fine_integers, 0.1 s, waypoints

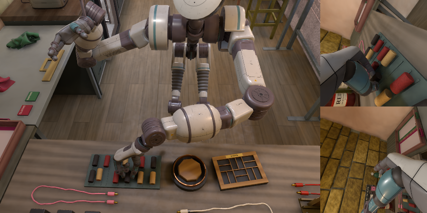R 527 -485 455, 92 37 15, 40 -86 -32, 119, tips 21 -14 152, 30 130 154, 6 130 155. L 849 -262 41, 47 2 -88, -5 100 -1, 6, tips 21 -39 153, 23 -78 154, 9 -54 86. Base. Camera 1211 -49 981, -61 -9 -78, -10 99 -4
52652,-48549,45464,-17572,-533,-19220,11900,2128,-1355,15192,2995,12956,15361,573,13025,15452,84935,-26230,4135,-702,26505,71,597,2105,-3939,15286,2346,-7772,15429,867,-5378,8618,0,0,0

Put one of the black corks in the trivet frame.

52624,-48542,45472,-17572,-531,-19220,11900,2125,-1353,15192,2996,12954,15362,572,13023,15453,84925,-26229,5598,-703,26505,79,0,2162,-4870,15031,2453,-6919,15180,864,-5395,8349,-26,-35,-4
